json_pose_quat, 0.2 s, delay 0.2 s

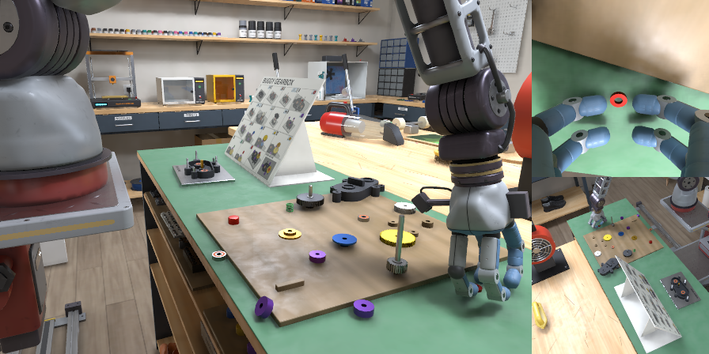R 745 -276 4, 9 -24 -97, 94 34 0, 24, tips 18 -20 131, 18 20 131, -18 19 131, -18 -19 131. Base. Camera 288 -566 289, 39 88 -27, 91 -41 0
{"arm": {"position": [0.745, -0.276, 0.004], "rotation": [0.105, 0.568, 0.813, -0.072], "gripper": 0.024, "thumb": [0.018, -0.020, 0.131], "index": [0.018, 0.020, 0.131], "middle": [-0.018, 0.019, 0.131], "ring": [-0.018, -0.019, 0.131]}, "base": [0.000, 0.000, 0.000]}

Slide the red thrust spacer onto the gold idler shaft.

{"arm": {"gripper": 0.013, "thumb": [0.018, -0.014, 0.131], "index": [0.018, 0.014, 0.131], "middle": [-0.018, 0.015, 0.131], "ring": [-0.018, -0.014, 0.131]}}
